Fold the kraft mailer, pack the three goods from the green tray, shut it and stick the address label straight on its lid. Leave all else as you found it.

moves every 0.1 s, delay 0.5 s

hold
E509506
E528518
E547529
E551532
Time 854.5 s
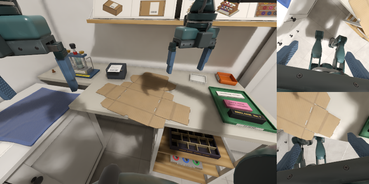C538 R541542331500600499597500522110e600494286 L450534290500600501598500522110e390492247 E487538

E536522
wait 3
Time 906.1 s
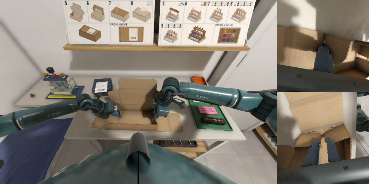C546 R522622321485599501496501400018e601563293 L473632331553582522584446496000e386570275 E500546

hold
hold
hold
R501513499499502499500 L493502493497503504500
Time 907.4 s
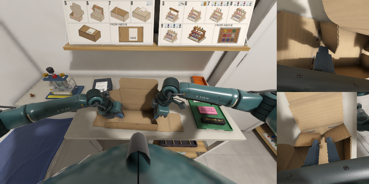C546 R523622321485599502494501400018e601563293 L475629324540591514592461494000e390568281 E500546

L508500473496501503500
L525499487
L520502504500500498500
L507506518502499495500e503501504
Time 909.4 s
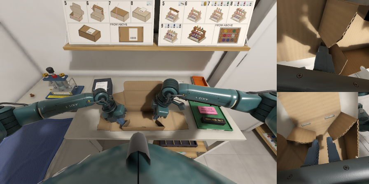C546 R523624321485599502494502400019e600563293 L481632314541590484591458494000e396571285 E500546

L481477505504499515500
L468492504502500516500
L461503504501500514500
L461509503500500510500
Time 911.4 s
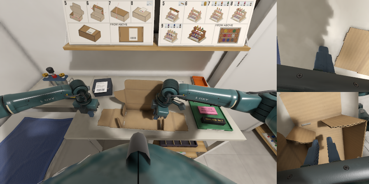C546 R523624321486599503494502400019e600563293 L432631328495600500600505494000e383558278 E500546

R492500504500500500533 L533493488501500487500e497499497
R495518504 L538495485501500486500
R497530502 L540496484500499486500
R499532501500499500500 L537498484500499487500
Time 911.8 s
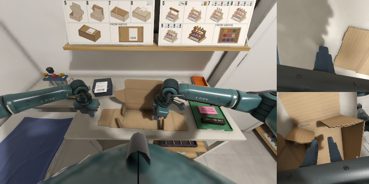C546 R523623320486599502493501400028e600563293 L434630327496600500600504494000e383558278 E500546

R499528501 L532500486501500489500
R499520500500500500500 L524503489501500492500
R500514500 L518505491500500495500
R501512500 L515506492500500496500
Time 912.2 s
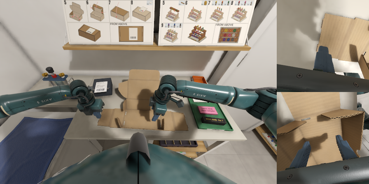C546 R520624322486599501493500400068e597564294 L450626321517599501598483494000e382558277 E500546

R501513500 L514506492501500496500
R501514500 L508504496
hold
L500501501
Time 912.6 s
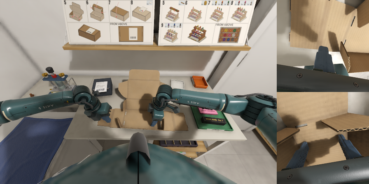C546 R519634322486599501494500400070e596568293 L461626316530595502595470494000e383560276 E500546

hold
hold
hold
L500501503
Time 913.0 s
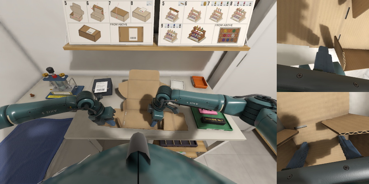C546 R519635323486599500494499400070e596569294 L467628313535594503594466494000e384563277 E500546

hold
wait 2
R501514499 L514499509496501499500
R502514499 L528498516492502497500
L534500517490504496500
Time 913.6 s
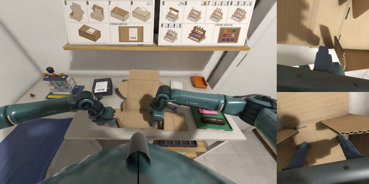C546 R519635323486599500494499400070e595569294 L467629314535594503594466494000e384563277 E500546

L533502513490504496500
L529505501492503497500
L524507489495502497500
L519507484
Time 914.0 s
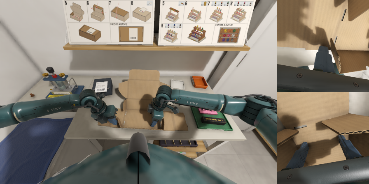C546 R520635323486599500494499400070e596569294 L471628316536593499593464494000e386564279 E500546

L516504485
L510502491
L501501499
L488498511501500502500
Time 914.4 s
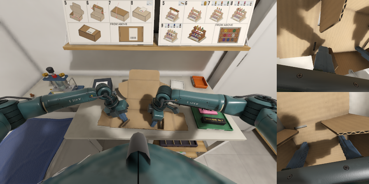C546 R520635323486599500494499400070e596569294 L484629318540590485591459494000e398568289 E500546

L476493521503499505500
L470491517504498508500
L467494508505498512500
L469500506506499514500e492485500
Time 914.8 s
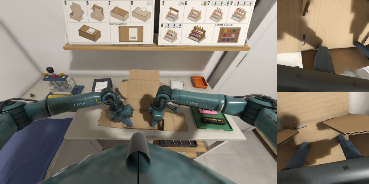C546 R519635323485599500494499400070e596569294 L490631313541590484590458495000e401571290 E500546

L474506508506499515500
L480511511505499514500
L486514512504499512500
L490515510502500510500
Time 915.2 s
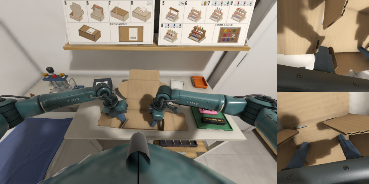C546 R520635323486599500494499400070e596569294 L479628319533594490594467494000e398567289 E500546

R502512499 L495515507501500507500
R503503500 L497510504501500504500
R504493501
R505483502
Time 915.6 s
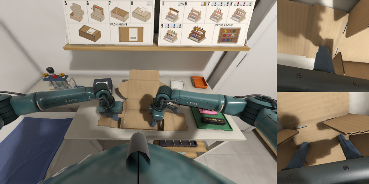C546 R520635323486599500494499400070e596569294 L469631322513599498599487494000e396563290 E500546

R503477504
R501485503
hold
hold
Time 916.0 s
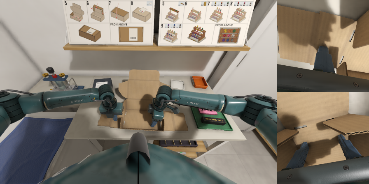C546 R520635322486599500494499400070e596569294 L467634324504600500600496494000e399563292 E500546

R500501501
R500498501500500500537
R502483501 L499506501
R504468502501500500500 L499506500
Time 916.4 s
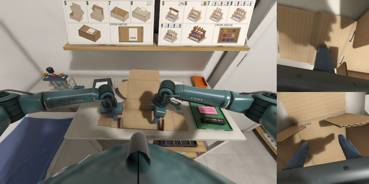C546 R521628323486599501494500400070e598565294 L467634324504600500600496494000e399563292 E500546

R512467502 L499506499
R520474501e517482494
R525489500
R524501499 L499506499499500500500
R515505500
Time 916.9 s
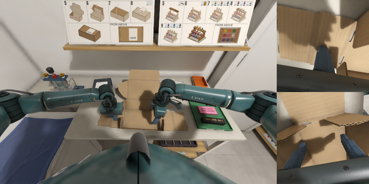C546 R521625323486599501494500400084e598564294 L467634324504600500600496494000e399563292 E500546

hold
hold
hold
hold
